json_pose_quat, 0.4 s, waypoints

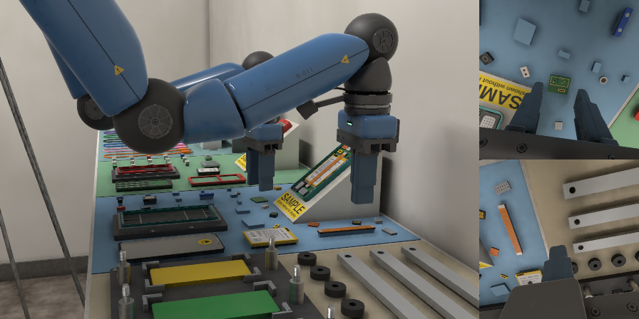R 569 -199 89, 0 0 -100, 0 -100 0, 0. L 496 108 33, 0 0 -100, -21 98 0, 42. Base. Camera 224 -891 314, 22 95 -22, 97 -23 0
{"right": {"position": [0.569, -0.199, 0.089], "rotation": [0.000, 1.000, 0.000, -0.001], "gripper": 0.000}, "left": {"position": [0.496, 0.108, 0.033], "rotation": [0.000, -0.105, 0.995, -0.001], "gripper": 0.042}, "base": [0.000, 0.000, 0.000]}

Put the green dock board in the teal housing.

{"left": {"position": [0.497, 0.108, 0.006]}}
